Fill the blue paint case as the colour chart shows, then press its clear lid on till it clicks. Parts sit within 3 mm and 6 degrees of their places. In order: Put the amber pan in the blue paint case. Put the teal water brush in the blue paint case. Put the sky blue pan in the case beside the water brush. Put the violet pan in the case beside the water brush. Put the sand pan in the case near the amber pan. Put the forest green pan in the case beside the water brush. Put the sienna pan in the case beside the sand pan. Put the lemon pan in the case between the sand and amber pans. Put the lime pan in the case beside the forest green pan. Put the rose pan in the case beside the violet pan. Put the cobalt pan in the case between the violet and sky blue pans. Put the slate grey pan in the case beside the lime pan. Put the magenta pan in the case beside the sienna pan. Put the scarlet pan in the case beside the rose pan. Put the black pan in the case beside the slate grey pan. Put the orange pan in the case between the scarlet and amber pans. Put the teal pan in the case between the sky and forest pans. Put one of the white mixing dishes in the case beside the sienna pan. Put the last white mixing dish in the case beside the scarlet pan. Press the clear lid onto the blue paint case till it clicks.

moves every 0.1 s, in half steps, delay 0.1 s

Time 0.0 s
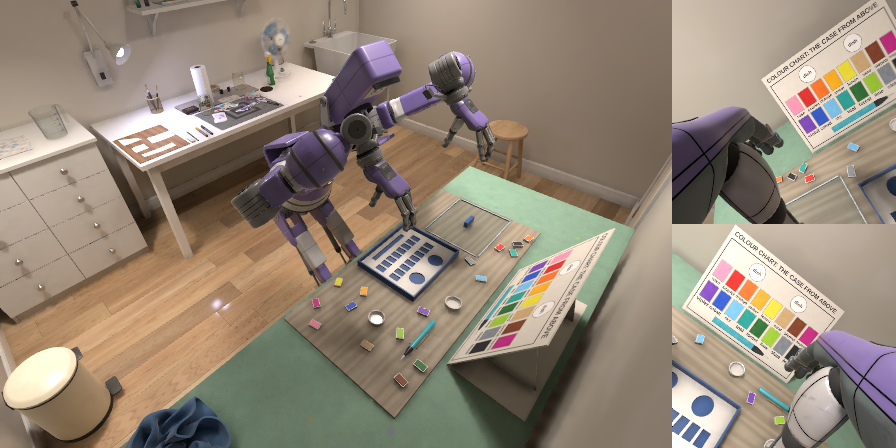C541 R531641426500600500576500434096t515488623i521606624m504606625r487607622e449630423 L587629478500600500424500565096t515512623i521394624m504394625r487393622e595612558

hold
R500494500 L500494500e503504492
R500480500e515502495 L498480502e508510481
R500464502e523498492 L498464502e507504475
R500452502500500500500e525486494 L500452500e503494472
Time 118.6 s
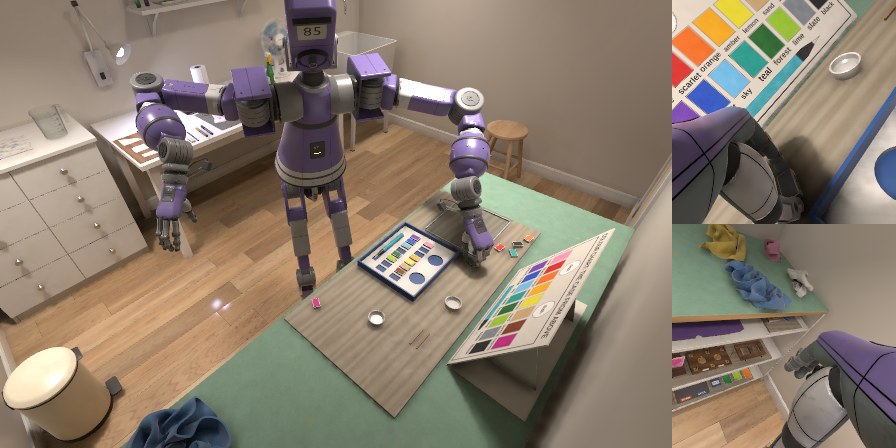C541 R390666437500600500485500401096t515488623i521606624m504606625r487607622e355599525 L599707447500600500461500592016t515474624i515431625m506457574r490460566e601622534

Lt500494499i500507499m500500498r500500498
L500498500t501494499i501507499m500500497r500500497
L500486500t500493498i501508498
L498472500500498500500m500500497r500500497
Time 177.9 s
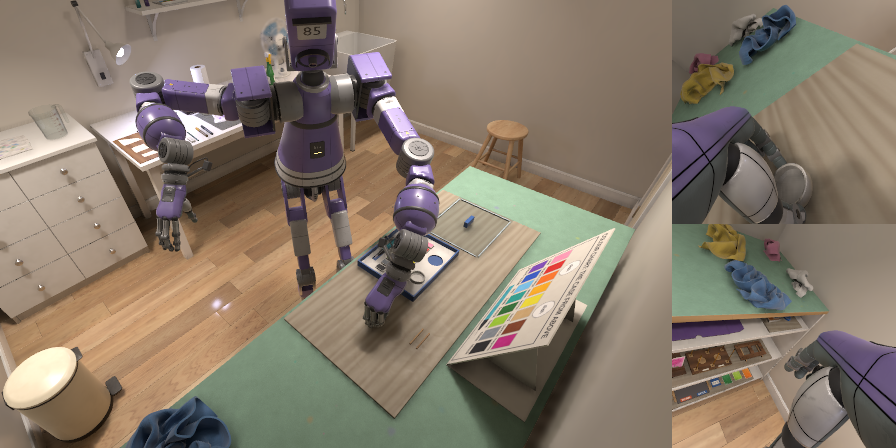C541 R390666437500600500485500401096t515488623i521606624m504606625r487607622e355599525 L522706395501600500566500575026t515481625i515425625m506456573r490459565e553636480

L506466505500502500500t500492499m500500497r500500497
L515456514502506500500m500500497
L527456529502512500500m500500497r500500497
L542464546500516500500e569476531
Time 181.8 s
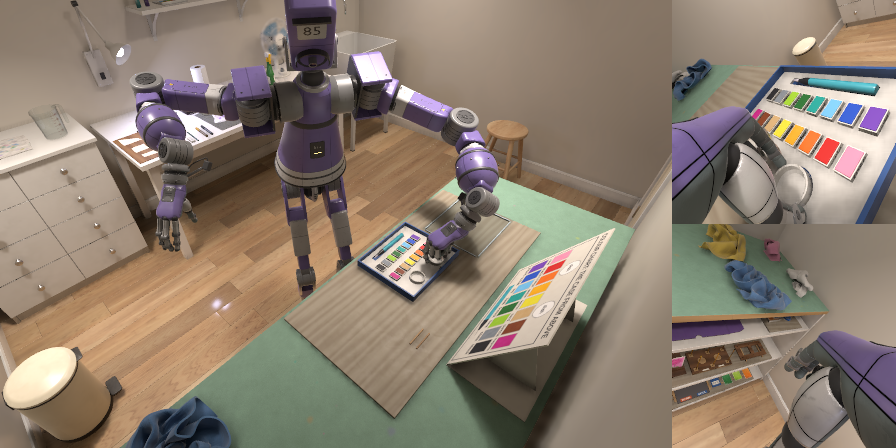C541 R390666437500600500485500401096t515488623i521606624m504606625r487607622e355599525 L572705448501600499595499532028t515483625i515423625m507457565r490459558e595633521

Lm500500505r500501505
Lm500500506r500501506
L500498500m500500506r500501505
L500482500r500500504
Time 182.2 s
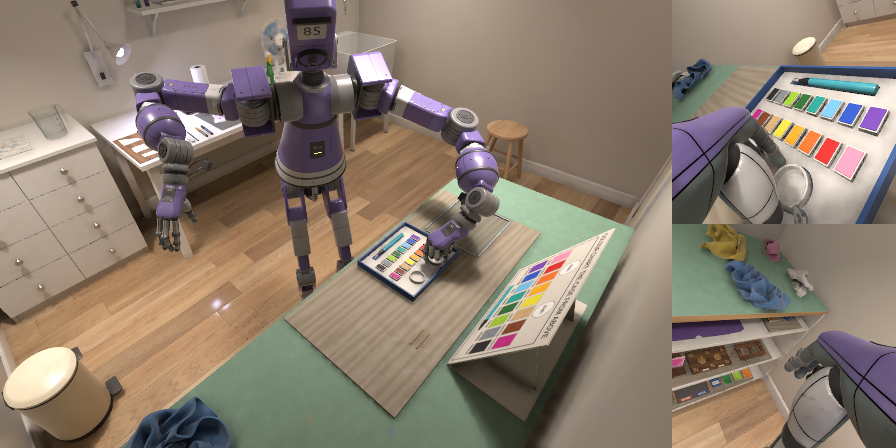C541 R390666437500600500485500401096t515488623i521606624m504606625r487607622e355599525 L572705448501600499595499532032t515486625i515421625m507457571r490460563e595633521

L500462500m500500503
L500454500
L500458502
L498474500
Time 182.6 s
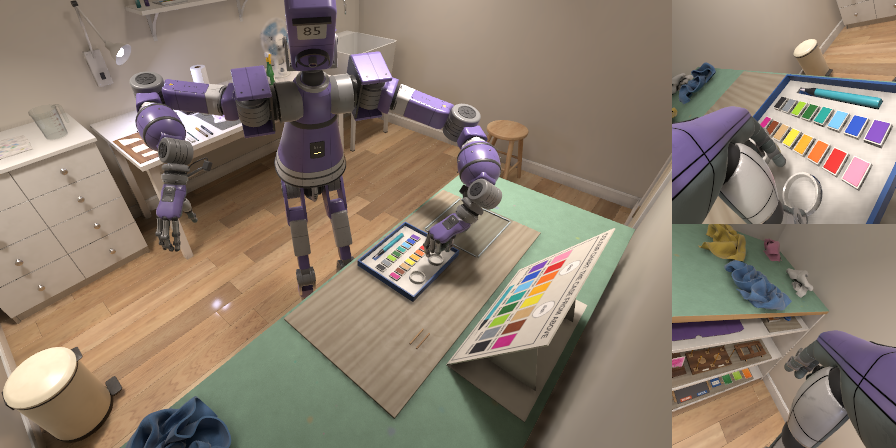C541 R390666437500600500485500401096t515488623i521606624m504606625r487607622e355599525 L572697448501600499595499532032t515486625i515421625m506457574r490460566e596630522

L500490500
L500500500
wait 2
Lt500503500i501496501m499500504
Lt500511501i503487501m499495522
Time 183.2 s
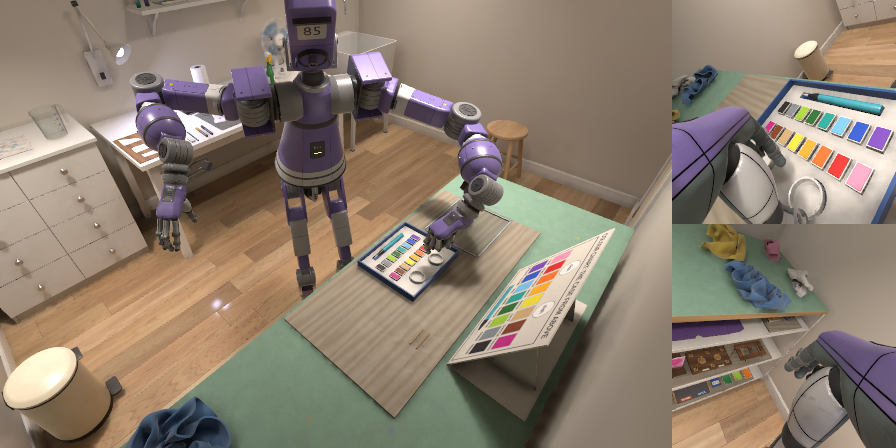C541 R390666437500600500485500401096t515488623i521606624m504606625r487607622e355599525 L572695448501600499595499532032t515486625i515421625m506457574r490460566e596629523

Lt500520500i505480500m498473543
Lt500523498i506482499m500448545
Li506488499m498447529
Li504492498m502462509
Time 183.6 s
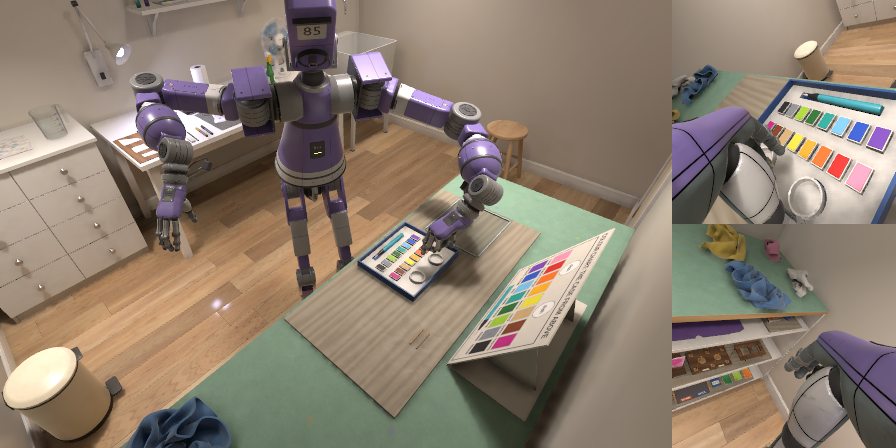C541 R390666437500600500485500401096t515488623i521606624m504606625r487607622e355599525 L572695448501600499595499532070t515504625i519402626m504435616r490460566e596629523

Lm502481500
hold
hold
hold
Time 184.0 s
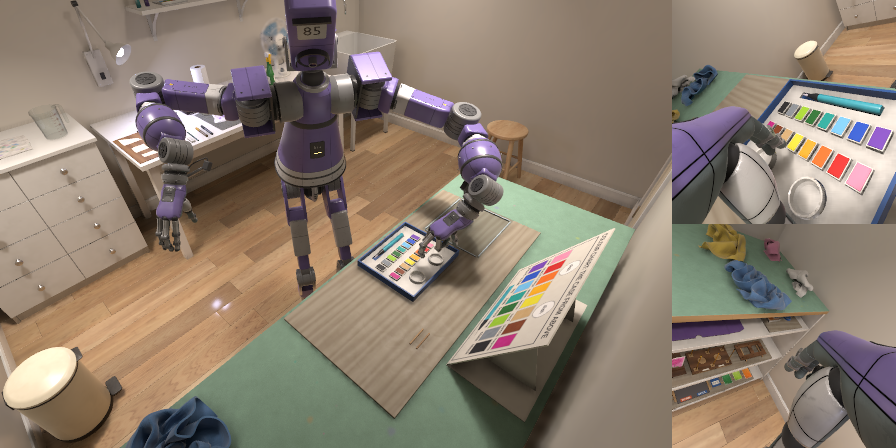C541 R390666437500600500485500401096t515488623i521606624m504606625r487607622e355599525 L572695448501600499595499532096t515512623i523397625m506395625r490460566e596629523

hold
L504498502500492500500t500490501i501504500m500505500
L507498507500482500500t500485501i501509500m500511500
L513500515500472500500t500484501i500509500m500512500
L518500520500464500500t500487500m500512500e518482546
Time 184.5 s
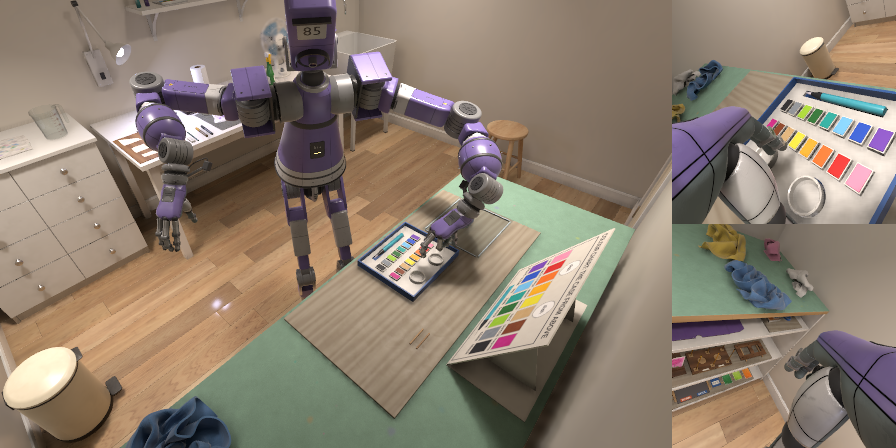C541 R390666437500600500485500401096t515488623i521606624m504606625r487607622e355599525 L573694448501600500592499538088t515504624i524402627m507399625r490460566e597628525

L522498524500462500500t500486500i500507499m500512500
L523498528500462502500t500486500i500510499m500512500
L525500531500462502500t500486500i500511500m500512500
L527498531500462500500i500512500m500512500
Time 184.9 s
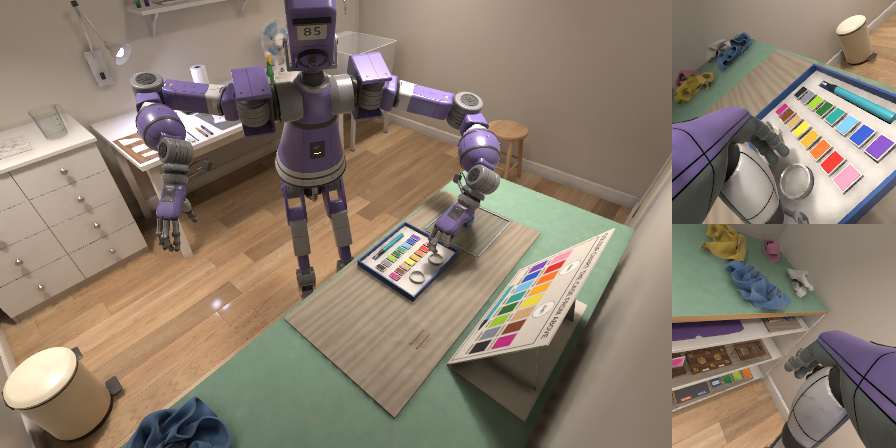C541 R390666437500600500485500401096t515488623i521606624m504606625r487607622e355599525 L577694453501600500579499562058t515486624i524413625m506414625r490460566e601625536

L527498529500462500500t500498500i500512500m500512500
L525498529500462500500t500499500i500510500m500505500
L527498531500462500500t500498500i500505500m500504500
L525498531498462500500t500499500i500501500m500501500
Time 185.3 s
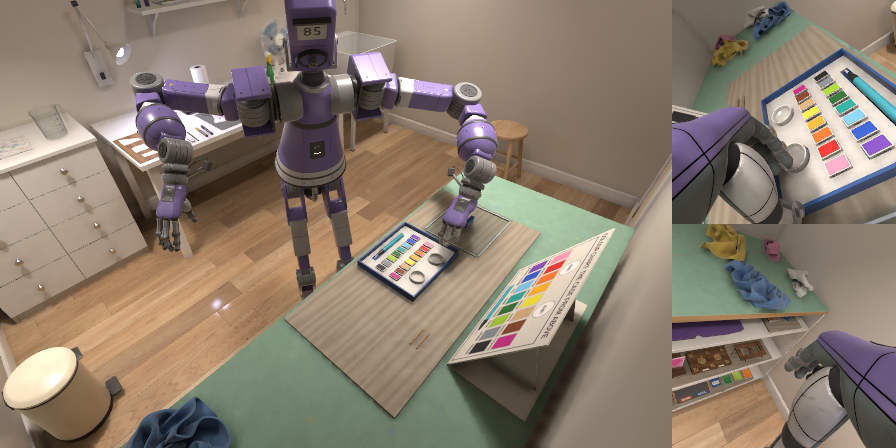C541 R390666437500600500485500401096t515488623i521606624m504606625r487607622e355599525 L583694460501600500557499582037t515479624i524427625m506428625r490460566e602621547

L527500531500462500500t501494499i500502499m500504499r500500498
L525500529500462500500t501500500i500501500m500501500r499500500
L525498529500462500500t501496500i500503500m500502500r500500499
L525498529500462500500t500502501i500500501m500499501r500500501
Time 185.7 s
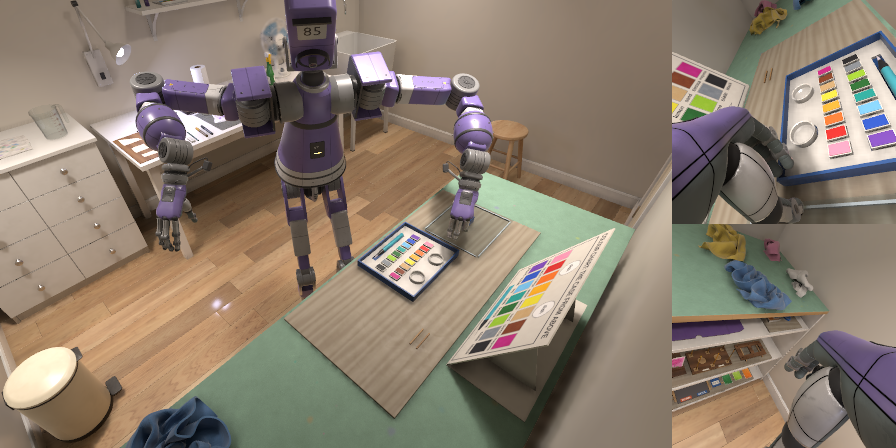C541 R390666437500600500485500401096t515488623i521606624m504606625r487607622e355599525 L589694467501600500532500595030t515475624i523430625m506430625r490460565e602618557

L527500529500462500500
L525500529500462502500i500499500
L525500529500462502500
L527500531500460500500
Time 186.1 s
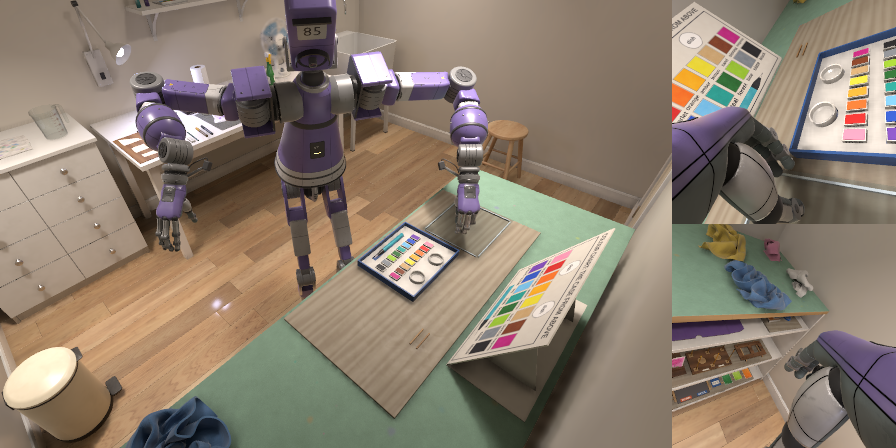C541 R390666437500600500485500401096t515488623i521606624m504606625r487607622e355599525 L594693473500600500504500600032t515477625i524430626m506429626r490460566e601615565

L527500531500460500500
L525500529500462500500
L525500529500462500500
L525500529500462500500
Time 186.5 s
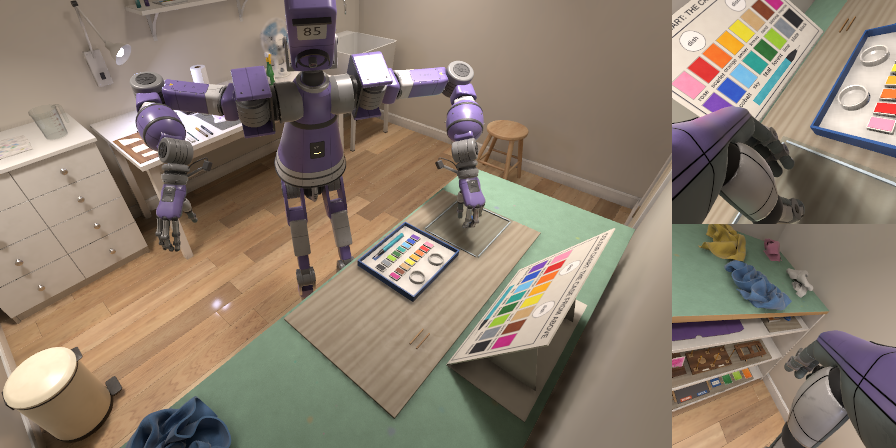C541 R390666437500600500485500401096t515488623i521606624m504606625r487607622e355599525 L600693480500600500475500597032t515477625i524430625m506429626r490460566e600612570

L527500531500462500500
L527502531500460500500
L524502526500460500500
L518504520500464500500
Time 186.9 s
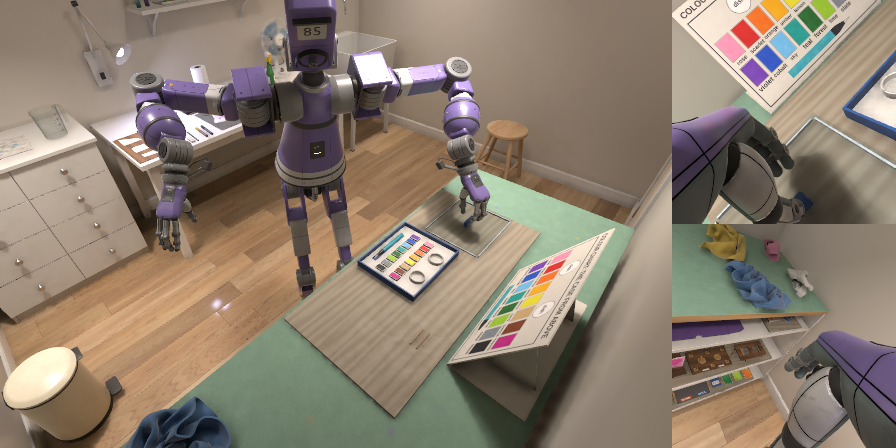C541 R390666437500600500485500401096t515488623i521606624m504606625r487607622e355599525 L606693486500600500448500585032t515477625i524430625m506429626r490460566e599610574

L513508513500470500500
L509510509500476500500
L504510504
L500508502500496500500
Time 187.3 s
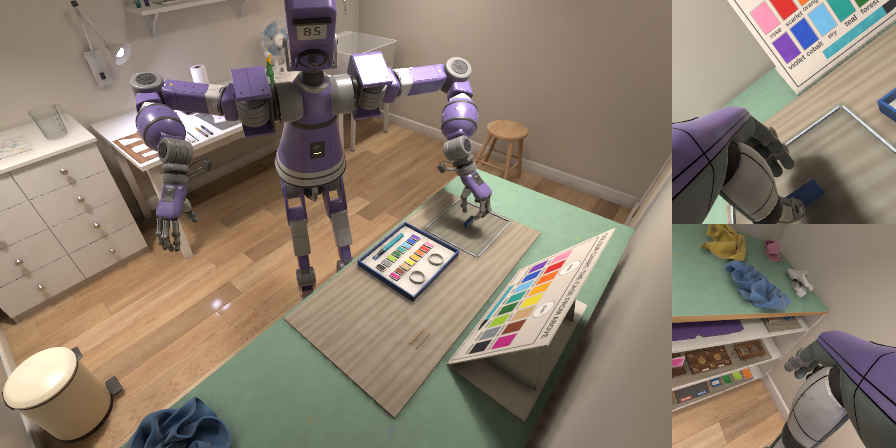C541 R390666437500600500485500401096t515488623i521606624m504606625r487607622e355599525 L609695490500600500429500571032t515477625i524430625m506429626r490460566e599610573

hold
hold
hold
L500520500502500500500
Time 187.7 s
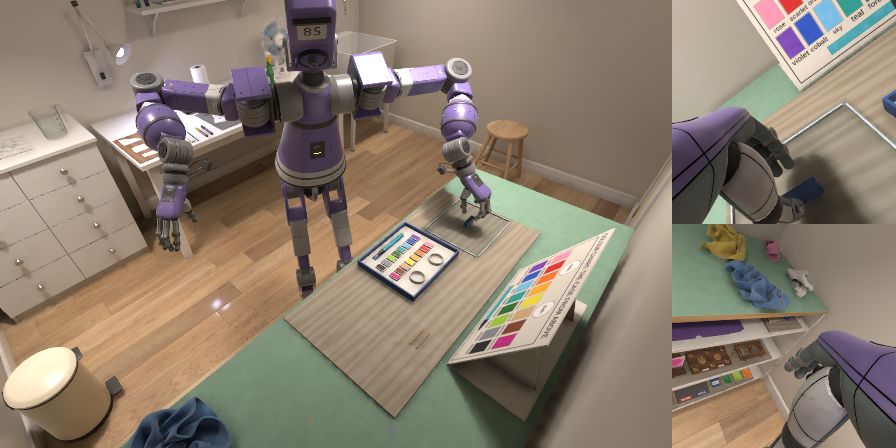C541 R390666437500600500485500401096t515488623i521606624m504606625r487607622e355599525 L609696490500600500428500569032t515477625i524430625m506429626r490460566e599611573

L502538500
L502540500
L500530500
L498516500
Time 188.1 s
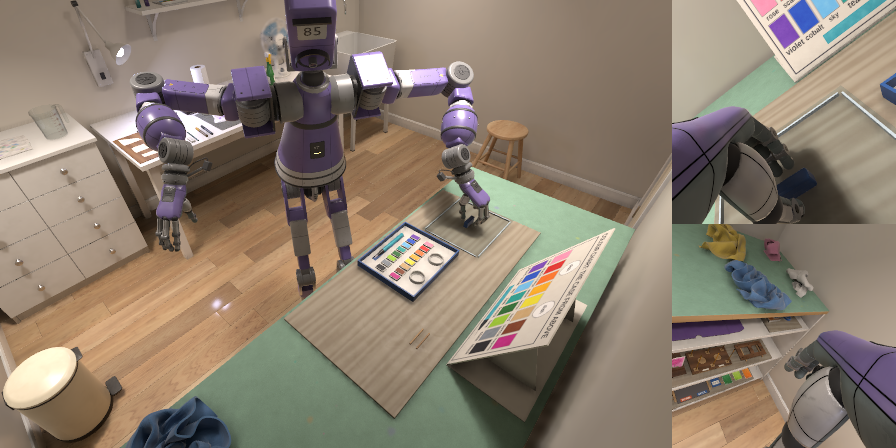C541 R390666437500600500485500401096t515488623i521606624m504606625r487607622e355599525 L609703490500600500428500569032t515477625i524430625m506429626r490460566e600613570

L500506500
hold
hold
Lt500496500i500503500m500504500
Lt500493500i500505500m500506500
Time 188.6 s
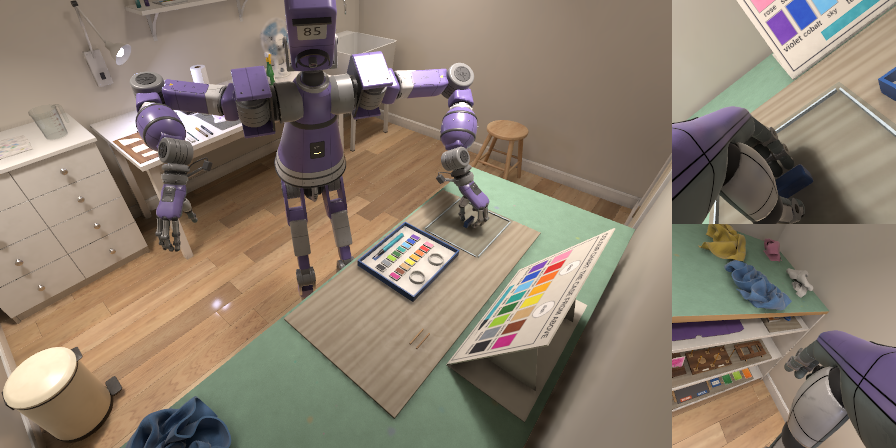C541 R390666437500600500485500401096t515488623i521606624m504606625r487607622e355599525 L609704490500600500428500570032t515477625i524430625m506429626r490460566e600614569

hold
Lt500494500i500505500m500506500
Lt500495500i500505500m500506500
Lt500495500i500505500m500506500
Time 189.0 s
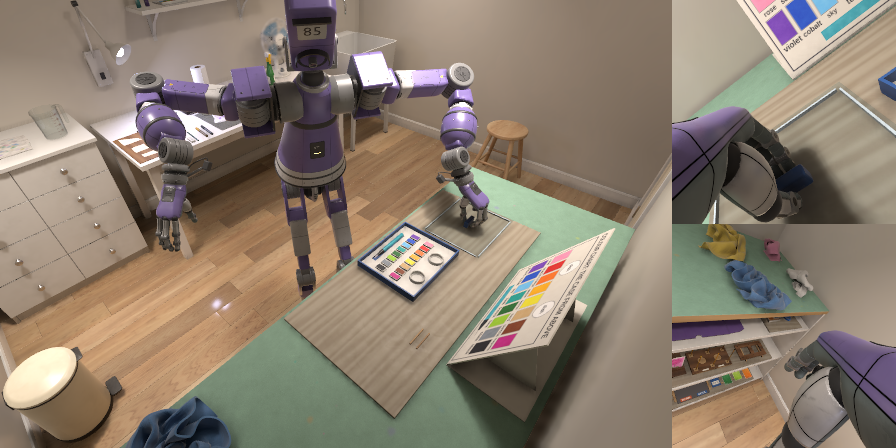C541 R390666437500600500485500401096t515488623i521606624m504606625r487607622e355599525 L609704490500600500428500569018t515469625i524436625m506437626r490460566e600614569

Lt500494500i500505500m500506500
Lt500499500i500505500m500506500
Li500505500m500501499
Lt500494498i500502499m500503498
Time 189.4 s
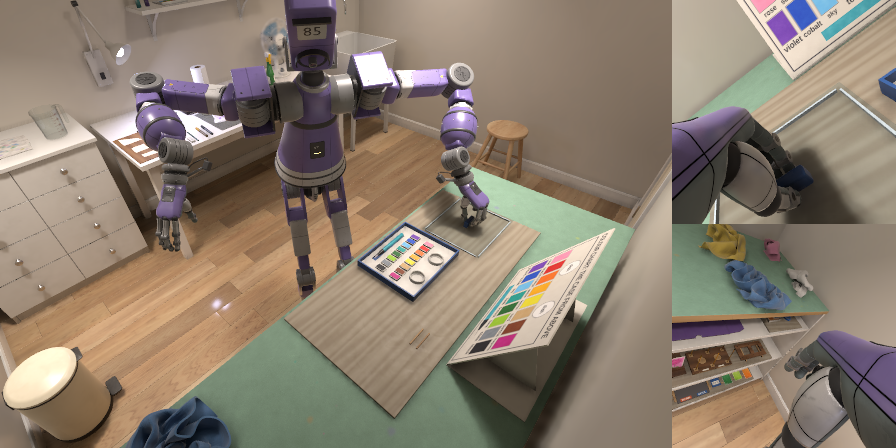C541 R390666437500600500485500401096t515488623i521606624m504606625r487607622e355599525 L609704490500600500428500569012t515468625i524442626m507441626r490460566e600614569

Lt501488496i499502498m499505497r500500499
Lt501483495i499504498m499507497r500500497
Li499506498m499508497
L500500500r500500497
L500498500r500500497
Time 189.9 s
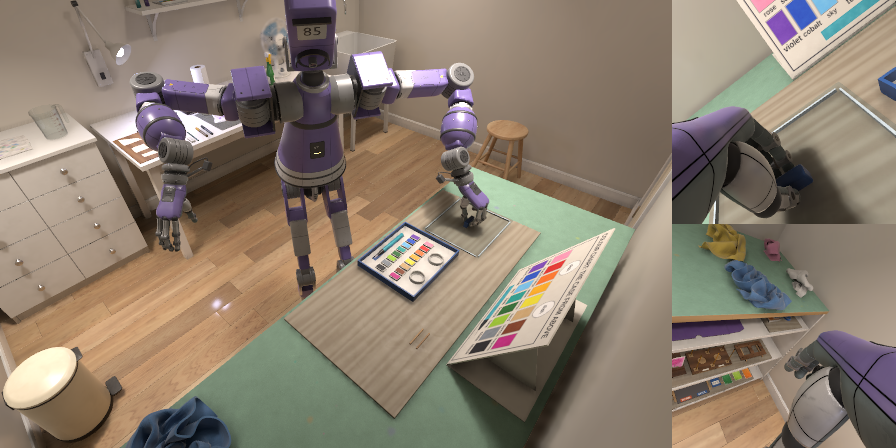C541 R390666437500600500485500401096t515488623i521606624m504606625r487607622e355599525 L609704490500600500428500570009t515465625i524441625m506441626r490460563e600614569

L500486500
L498472500r500500497
L489458493
L477450484r500499497
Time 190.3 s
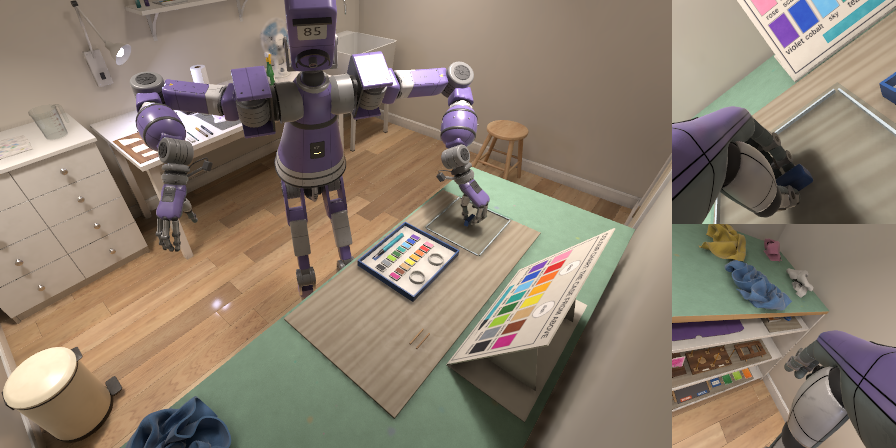C541 R390666437500600500485500401096t515488623i521606624m504606625r487607622e355599525 L609701490500600500428500569009t515465625i524441625m506441626r490460560e600613570

L461456472
L442470460
L425486448r500499498
L415496441
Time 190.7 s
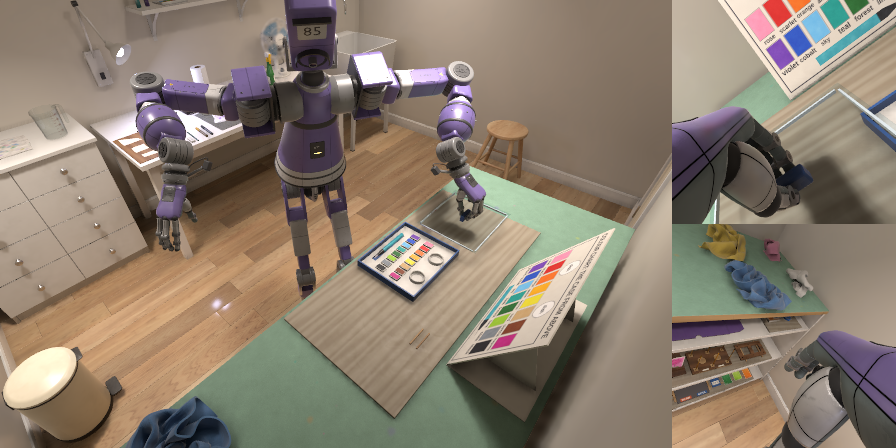C541 R390666438500600500485500401096t515488623i521606624m504606625r487607622e355599525 L600693484500600500428500569009t515465625i524441625m506441626r490459557e600613568

L413498441e509532412
L411500441e502532402
L414498439e496530399
L411502441e486532394
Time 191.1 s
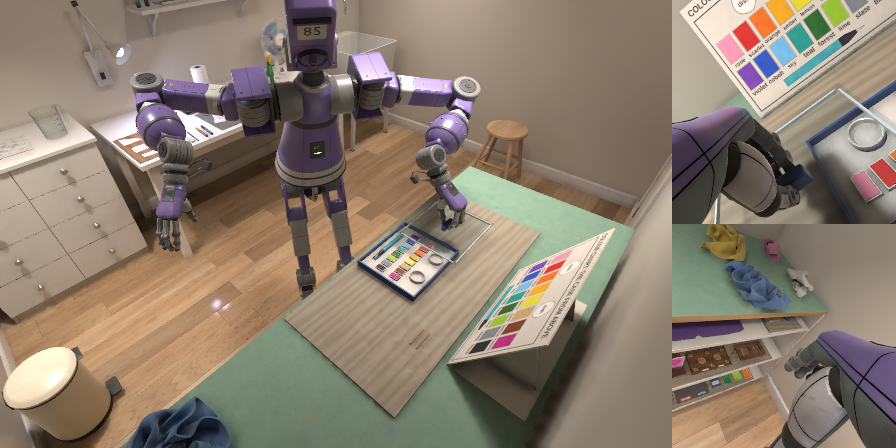C541 R390666437500600500485500401096t515488623i521606624m504606625r487607622e355599525 L582692471500600500428500569009t515465625i524441625m506441626r490458556e602620550

L412498439
L413500443
L421502448
L434506455
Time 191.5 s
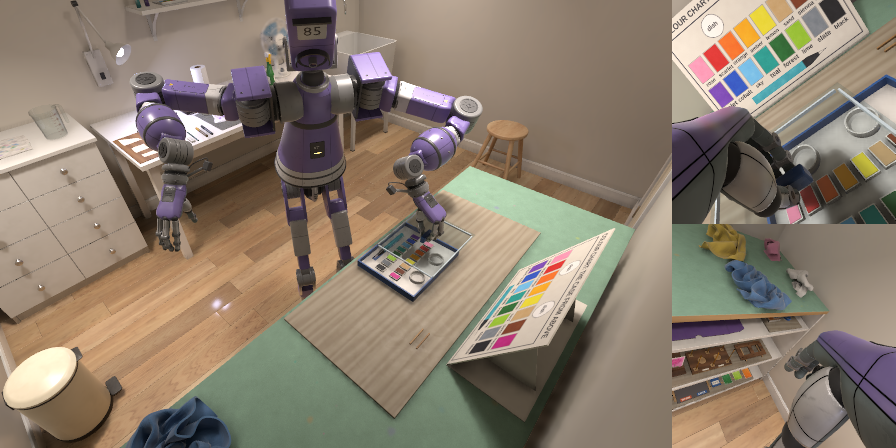C541 R390666437500600500485500401096t515488623i521606624m504606625r487607622e355599525 L563692458500600500428500569009t515465625i524441625m506441626r490458556e598628527

L453508467e471514443
L470512481e479508464
L485510490
L494510497
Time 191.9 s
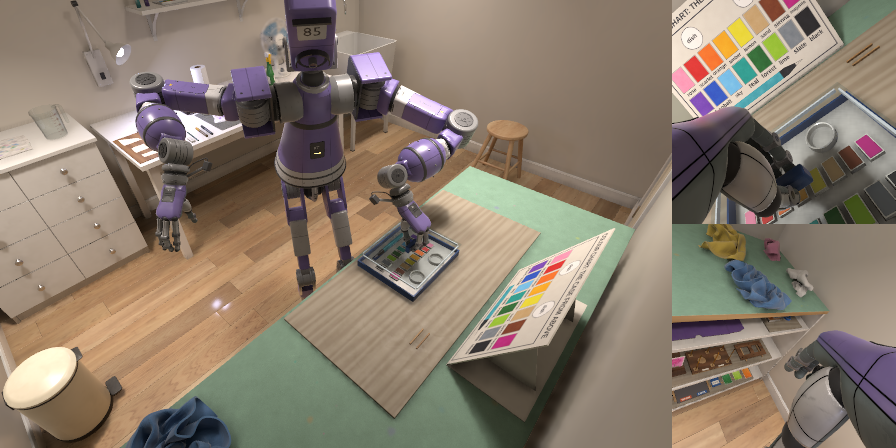C541 R390666437500600500485500401096t515488623i521606624m504606625r487607622e355600525 L552694450500600501428500569009t515465625i524441625m506441626r490458556e592632514

hold
hold
hold
L502504500498500498500
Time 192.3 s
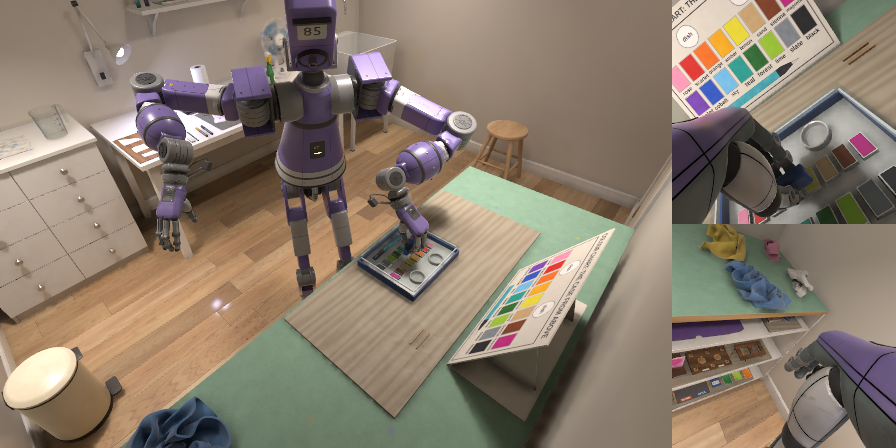C541 R390666437500600500485500401096t515488623i521606624m504606625r487607622e355599525 L551696450500600501428500569009t515465625i524441625m506441626r490458556e591632514

L502510498496502496500
L500512498
L500510500
L500508502
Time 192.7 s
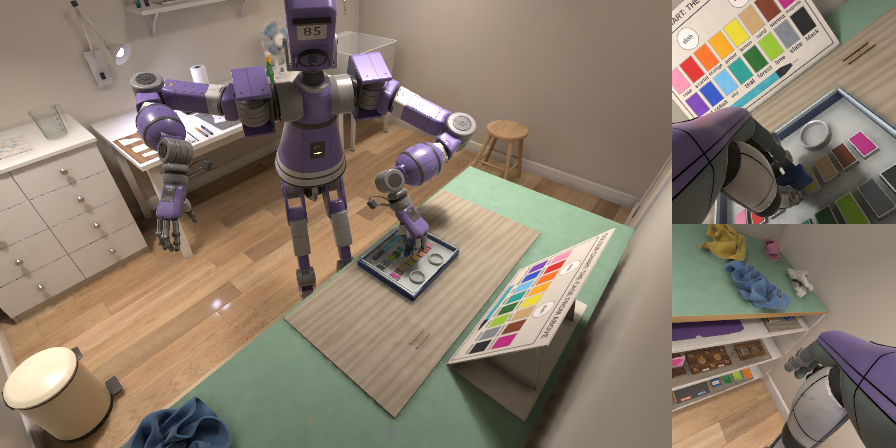C541 R390666437500600500485500401096t515488623i521606624m504606625r487607622e355599525 L552698450502600499429502570009t515465625i524441625m506441626r490458556e591633514

L500504500
hold
L500500500
hold
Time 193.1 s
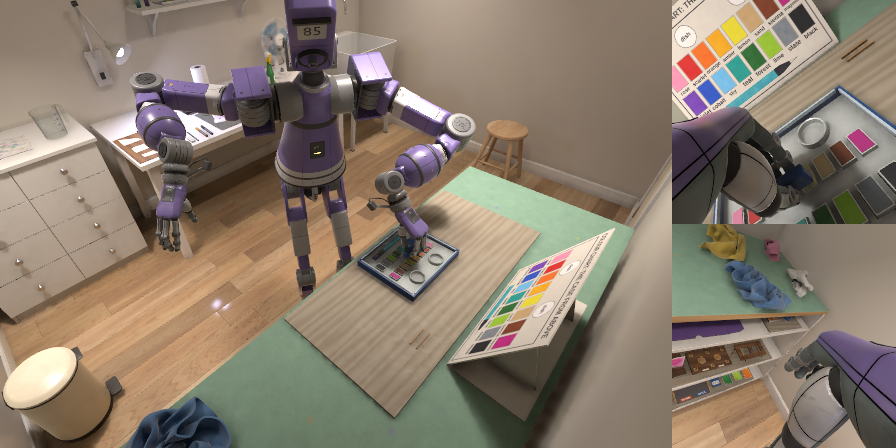C541 R390666437500600500485500401096t515488623i521606624m504606625r487607622e355599525 L552699450502600499429502570009t515465625i524441625m506441626r490458556e591634514

hold
L500504500
L500508500
L500512500
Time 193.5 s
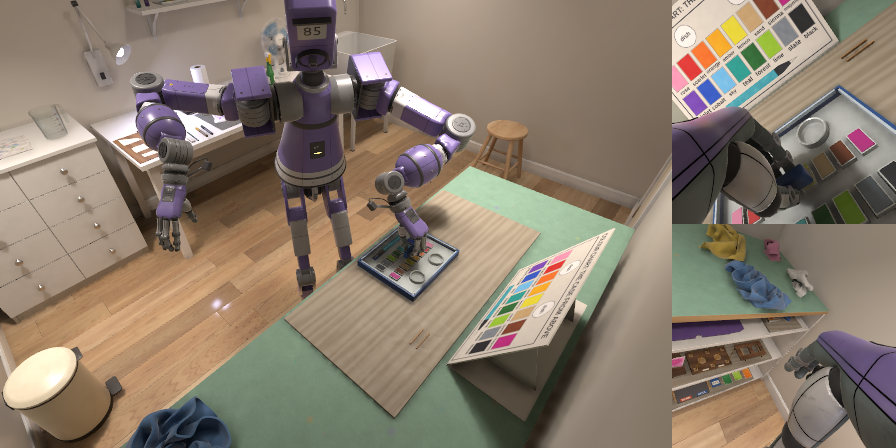C541 R390666437500600500485500401096t515488623i521606624m504606625r487607622e355599525 L552699450502600499429502570009t515465625i524441625m506441626r490458556e591634514

L500516500
L500518500
L500520502
L502518502
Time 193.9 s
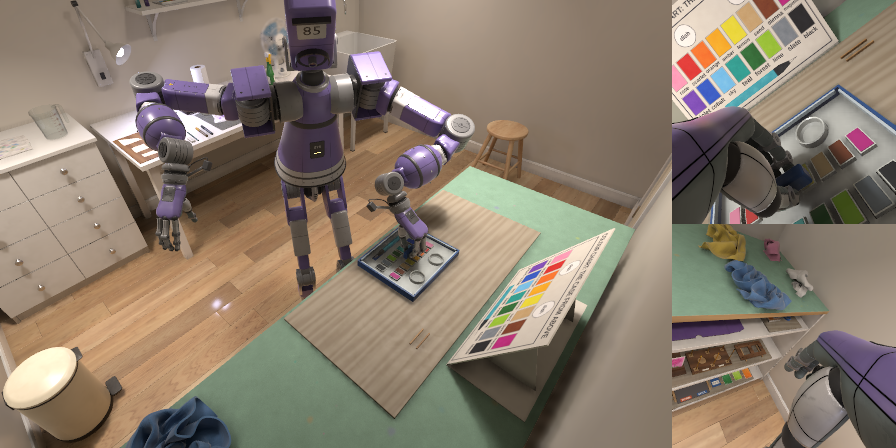C541 R390666438500600500485500401096t515488623i521606624m504606625r487607622e355599525 L551700450502600498429503570009t515466625i524441625m506442626r490458556e590635514

hold
hold
L502510502
L502502502
L500498500
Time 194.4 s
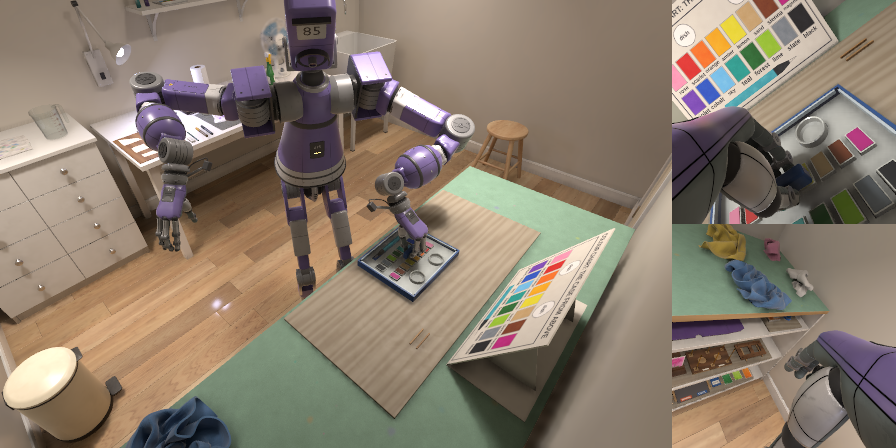C541 R390666438500600500485500401096t515488623i521606624m504606625r487607622e355599525 L552700450502600498429502570009t515466625i524441625m506442626r490458556e591635514

L500494500
L500492500
L500490500
hold
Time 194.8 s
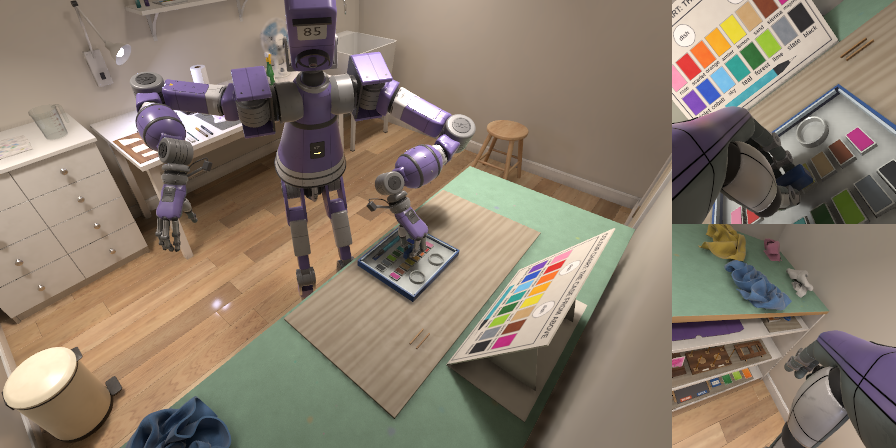C541 R390666437500600500485500401096t515488623i521606624m504606625r487607622e355599525 L552700450502600499429502570009t515465625i524441625m506441626r490458556e591635514

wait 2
L500494500t500492498i499503499m500504498
Lt501500500i500500501m500500499
Lt500501500i500499500m500499500
Lt500501500i500498500m500498500
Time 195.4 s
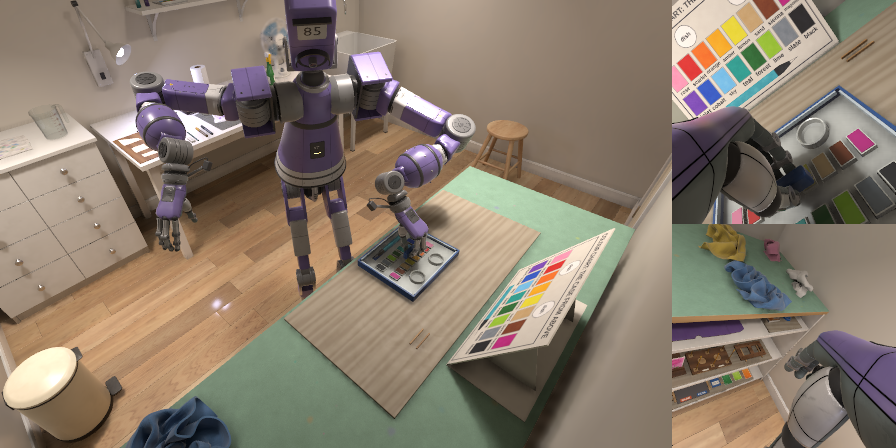C541 R390666437500600500485500401096t515488623i521606624m504606625r487607622e355599525 L552699450502600499429502570011t515467625i524441626m506441626r490458556e591635514

Lt500501499i500497499m500497500
Lt500502500i500497500m500497500
Lt500507499i500493500m500493500r500501504
Lt500506499i500495500m500494499r500502506
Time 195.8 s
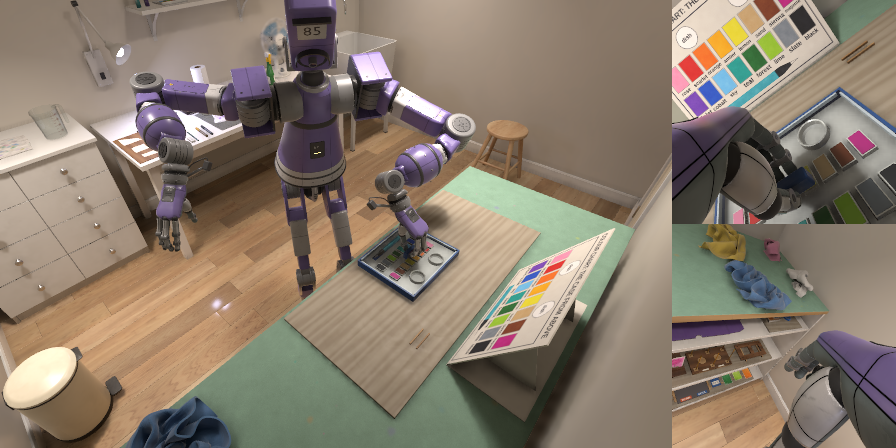C541 R390666437500600500485500401096t515488623i521606624m504606625r487607622e355599525 L552698450502600499429502570016t515469625i524438625m506438626r490458556e591634514

Lt500504499i500497500m500496499r500502508
Lt500501500
L500494500r500500504
L500480500t500499500
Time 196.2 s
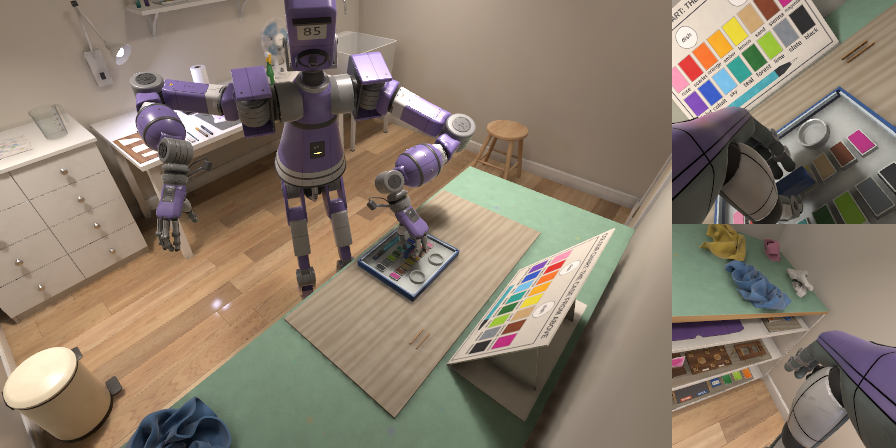C541 R390666437500600500485500401096t515488623i521606624m504606625r487607622e355599525 L552698450502600499429502570026t515474624i524433626m506433625r490460564e591634514

L500462500e506478499
L500444502r500500501e508468497
L505442507
L514454517
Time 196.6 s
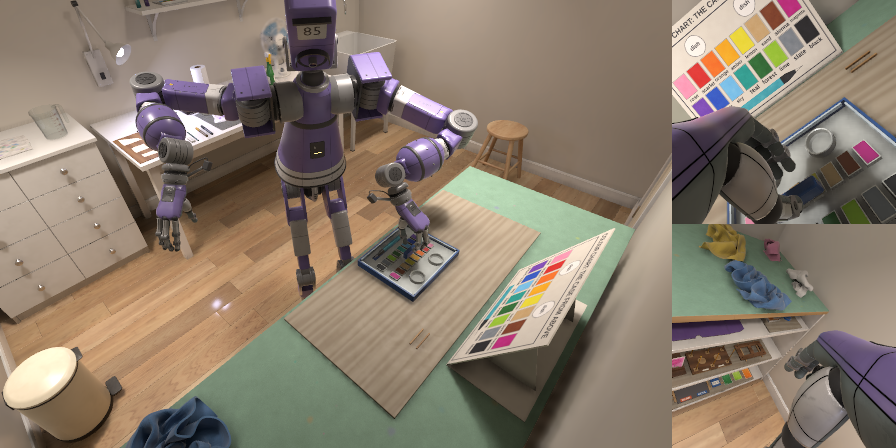C541 R390666437500600500485500401096t515488623i521606624m504606625r487607622e355599525 L552691450502600499429502570025t515473624i524433626m506433625r490460565e592630514

L523458530
L534452542
L537446548
L537446548
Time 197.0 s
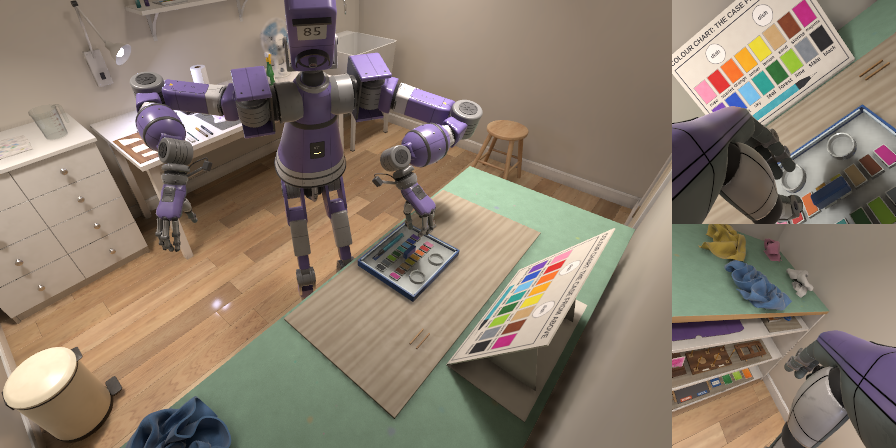C541 R390666437500600500485500401096t515488623i521606624m504606625r487607622e355599525 L556680456502600499429502570025t515473624i524433626m506433625r490460566e597625521

L536450544
L531458537
L518474524
L507488509
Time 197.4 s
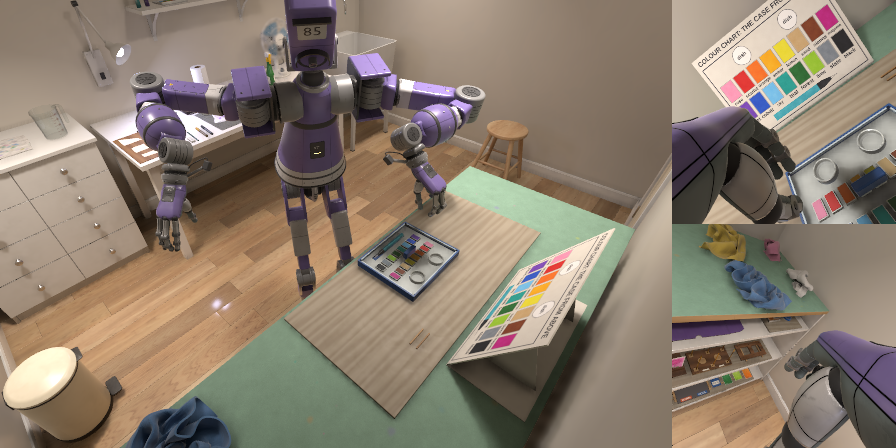C541 R390666438500600500485500401096t515488623i521606624m504606625r487607622e355599525 L564669466502600499429502570025t515473624i524433626m506433625r490460566e601619535

hold
hold
hold
hold
